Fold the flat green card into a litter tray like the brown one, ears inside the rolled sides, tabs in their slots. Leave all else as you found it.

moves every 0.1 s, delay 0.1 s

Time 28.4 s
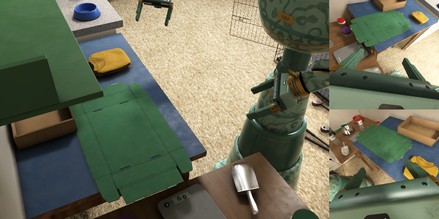C544 R489668550477558422403495524110e569612603 L565669430427565522529501596110e667637455

hold
B502499498
B507495493
B514489486
B520484479
B525480474
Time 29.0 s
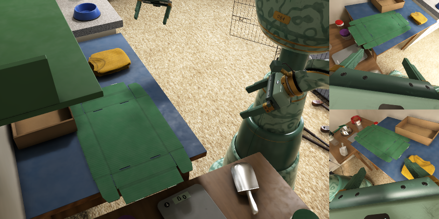C544 R485668555474558423404495528110e566612605 L556669432427564524533501594110e659637453

B530476470
B532474467
B533474465
B533474466
B530476469
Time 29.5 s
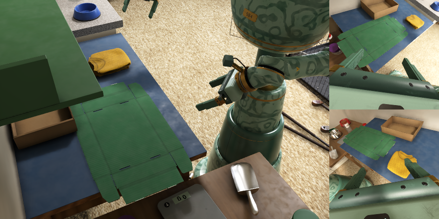C544 R470668572465558426408495539110e558612612 L526669442431565533544501590110e631637449

B527478472
B522483477
B516488484
B509493491
hold
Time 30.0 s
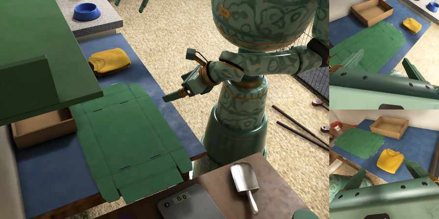C544 R463668583460558429411495546110e553612616 L509669449434565538551501586110e615637449

hold
hold
hold
L499500500
hold
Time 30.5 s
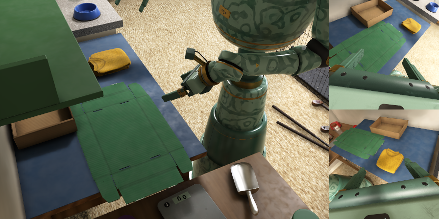C544 R463668584460558429411495546110e553612616 L509669449434565538551501586110e614637449

hold
hold
R500499500509487516500 L500500500485515509500
R500500500518473532500 L500500500469529517500
R500500499522467539500 L500500499463535521500
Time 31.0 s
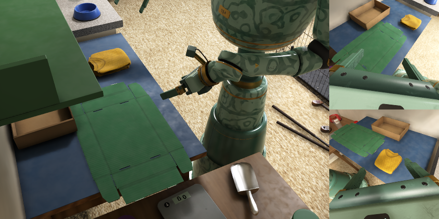C544 R463668584460558429409469526110e553614614 L509669449434565538566526571110e615636444

R500500499522468539500 L500499499463536521500
R501500500523468540500 L501499499463537521500
R501500500523467540500 L500499500463536520500
R500500500523467540500 L500500500462536521500
R500500500522467539500e498512484 L500500500462536521500
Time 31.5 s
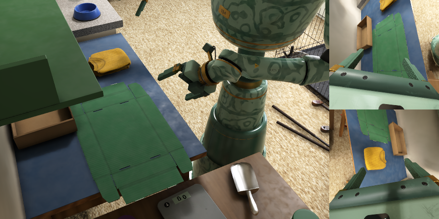C544 R463668584460558429452421463110e554620608 L509669449434565538568573494110e617634430

R500499499522468538500 L501500499463536520500
R500500499523467539500 L500500499463536521500
R500500500522467540500 L500500500463536521500
R500500500522467540500 L500499500463536521500
R500499500522468539500 L500499500463536520500
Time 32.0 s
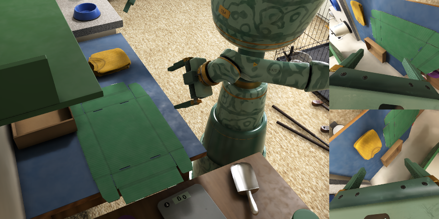C544 R463668584460558429542442430110e552625601 L509669449434565538508556418110e616628414

R500499500523468539500e496509486 L500500499463536520500
R500500500523468540500 L500499499463536521500
R500500499522468540500 L500499500463536521500
R500500500522468539500 L500499500463535520500
R500500500522467539500 L500500500463535520500
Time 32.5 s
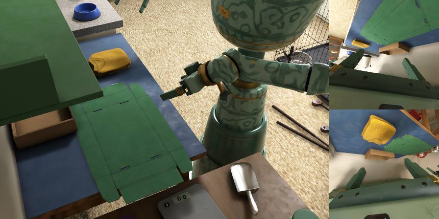C544 R463668583460558429591528471110e550630593 L509669449434565538436477427110e610619399

R500500500523467540500e494506487 L500500500463536521500
R500499500523468540500 L500500500463536520500
R500499500523468540500 L500499499462536520500
R501501496521469536484 L501499499463536520500
R501507479516474520500e493504487 L501500500463536520500
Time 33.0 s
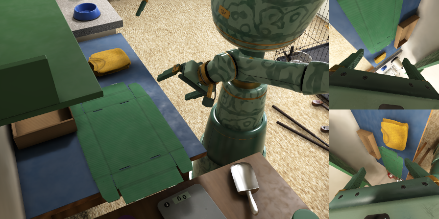C544 R463668583460558429546580540105e548632587 L509669449434565537434426512110e602611390

R502512461512480504473e492505485 L500500499465534519482
R503513454510484497500e493505485 L502501493475522510500
R505513455511485496483 L504502486484509501468
R506511459512486497500 L505502483488501497500e501495496
R505510464513487499483 L505501482489500497481e503496497
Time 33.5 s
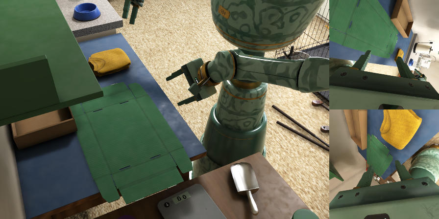C544 R464674563480571433529570565061e545634581 L510670445436569533458432561073e598605385

R504508467514487501500 L506501481489500497500
R503506470514487503482 L504500480488500498481
R503505473514488504500 L504500481488500498500
R502503476514489506483e501503483 L505498480488500498481
R500501479514490508500 L506497480488500498500
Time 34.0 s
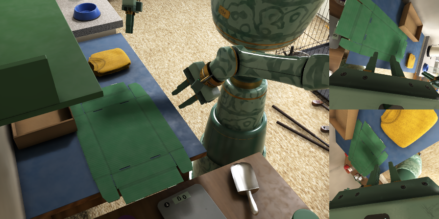C544 R466678547490586450509550586011e543636574 L512670435439577517456449574020e600603384

R498499481513491509493 L505497480489500499484
R497497483512492511500 L505496480489499500500
R497495485512492512500 L505495479488499500500
R496493487511492513500 L506494479488500500500
R495490488509492515500e510501497 L505493479488500500500
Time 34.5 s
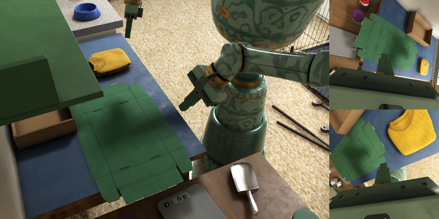C544 R464676537477593471484526595000e546637568 L515668422439580498455468584000e602599381

R495488488508493516500 L505493479488500500500
R495486488507494516500 L505492480488500501500
R496484488505494517500 L506491480488500502500
R497481488503493518500 L506490480488500502500
R499479488501493518500 L506488480489500502500
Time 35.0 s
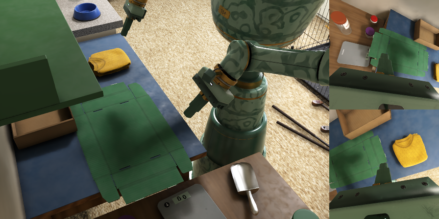C544 R462669531455586477469509595000e552637568 L518664412438576482456485588000e605597380

R500478489500493517500e510495525 L506487480489500502500
R502479490498494515500e507494527 L506489483490501502500
R503482492497495512500e505493525 L505491487492501501500
R502488495498497508500e501494520 L503494491495500501500
R502493497499498504500e498495515 L501496495497500501500
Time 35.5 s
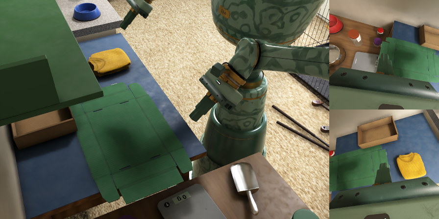C544 R463658525435570471458500591000e557634581 L521658403435570470457499590000e610592378

hold
hold
L501500500
hold
hold
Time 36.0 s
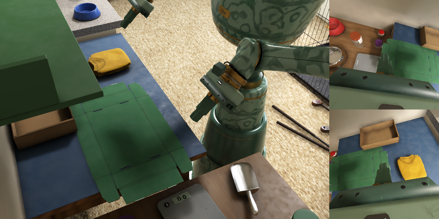C544 R463657525435570470457500590000e556633583 L521658402435569469457500590000e610592378

R500502501e494500510 L500502501
R500507501e486500521 L500507500e501509501
R499513500e482504524 L500513501e502516501
R499517500e482508522 L499517501e502521501
R500521500e483510521 L500521500e502524502
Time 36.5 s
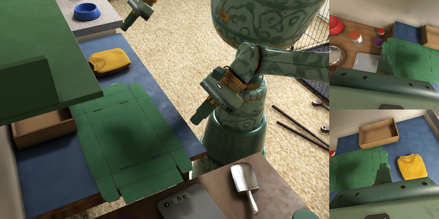C544 R463663525435570470457500590000e550635592 L521663403435569469457500590000e610598379

R500525500e483510519 L500525499e502525502
R500526500e486511516 L500525500e501525502
R500521501e489513511 L500521500e501522501
R500519501e491514509 L500519500e501521500
R500519500e490514508 L501520500e501521500
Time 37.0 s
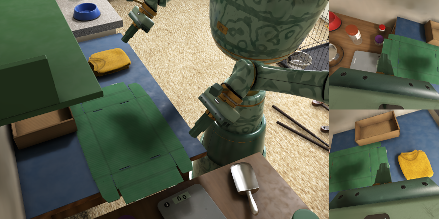C544 R463675525435570469457500590000e543641599 L521675403435569469457500590000e611611379

R500519500e491515507 L501520500e501521500
R500520500e491515507 L500520500e501521500
R500522500e491515507 L500521500e500522500
R500521500e491515507 L500520500e500522500
R500520500e492515506 L500520500e501522500
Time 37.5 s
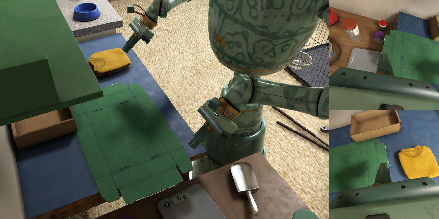C544 R463687525435570469457500590000e538650603 L521687403435569469457500590000e611622379

R501519500e492515506 L500520500e501521500
R500520500e492515505 L500520500e500522500
R500520500e492515505 L500520500e500522500
R500520500e492514505 L500520500e500521500
R500519501e492514505 L500520500e500521499
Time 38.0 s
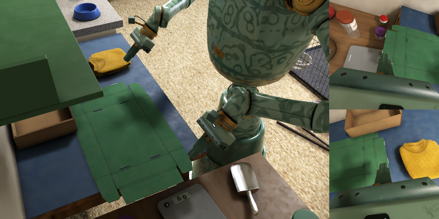C544 R463696525435570469457500590000e534656605 L521697403435570469457500590000e612632379

R500519500e491514505 L501519500e500521499
R500520500e490514505 L501520500e500522500
R500521500e490514505 L500521500e500522500
R500520500e489513505 L500520501e500522500
R500516500e488512505 L500516501e501521499
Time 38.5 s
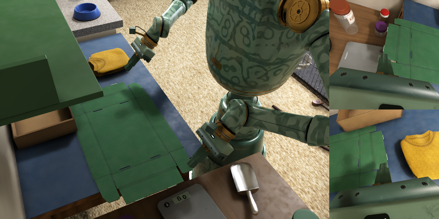C544 R463709525435570469457500590000e528665608 L521709403435569469457500590000e612646379

R500511500e488509506 L500511500e501517498
R500506500e489503505 L500507500e501511499
R500502500500500501500e493498503 L500502500e501504500
hold
hold
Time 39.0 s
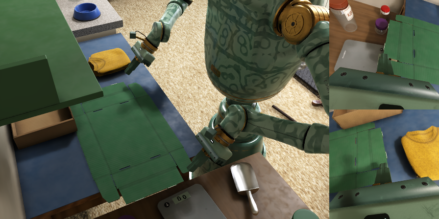C544 R463711525435569469457500590000e524667610 L521712403435569469457500590000e612650379

hold
hold
R501508501500500499500 L500508502
R502515502 L499516504
R502517502 L499518505500501500500
R501515502 L499516505
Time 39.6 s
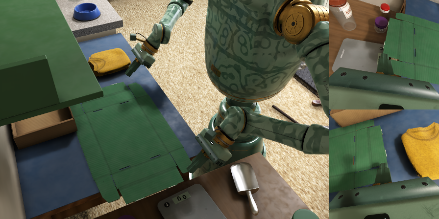C544 R463716525435570469457500590000e525667609 L520716404435569469457500590000e611654380

R500512501 L500513503
R500510500 L501511501
R500508500 L501509500
R501507500 L500508500
R501505501 L500504500
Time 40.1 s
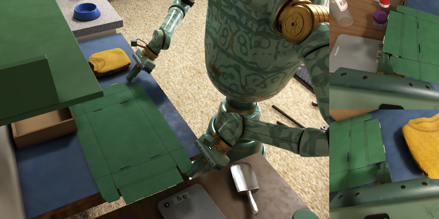C544 R463721526435570469457500590000e526669609 L520722405435569470458500591000e611656382

hold
hold
L500500500
hold
R501501498 L499501502
R502500496 L498502503
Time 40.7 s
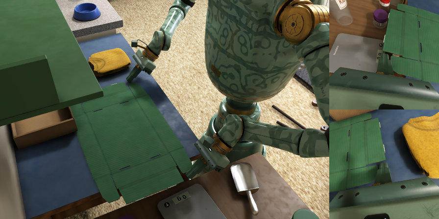C544 R463722526435569469457500590000e526669608 L520723405435569470458500591000e611657382

R503500494 L498501505
R504501493 L498500505
R503501493 L498500505
R503500494 L497500505
R502495495 L498494504
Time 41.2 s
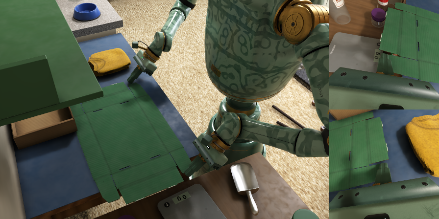C544 R465722523435570470457499591000e527671606 L519723407435569469458500591000e609659384

R502488495 L498487504500500500500
R504480494499500499500 L498480507
R505476491 L496476510
R506475487 L494474513
R506478486 L494478514
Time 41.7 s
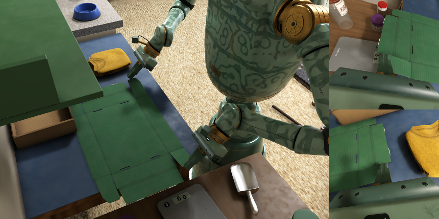C544 R466712521435570471458499591000e525671605 L518713409435569468457502590000e609658383

R503497495 L498498506
R498517505 L502518495
R495522511 L505522489
R495517512e503493509 L506517489
R496513509 L504513492
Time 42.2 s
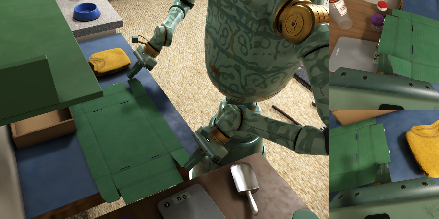C544 R464716523435570470458500591000e526670607 L519718407435569469458501591000e610657382

R500512504 L502512498
R503508497 L499508504
R503502492 L496501508
R503491492 L496491508
R504482492 L497482508
